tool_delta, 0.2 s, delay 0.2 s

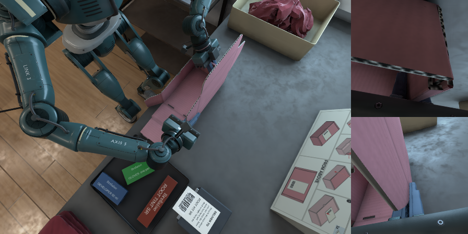R 54 582 229, 55 40 73, 80 0 -60, 3. L 146 624 430, 47 82 -34, 59 0 81, 10. Base. Camera 652, -2 93 36, 100 3 0

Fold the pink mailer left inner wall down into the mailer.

R497499502501499500498 L505502506494500503510 B500500500
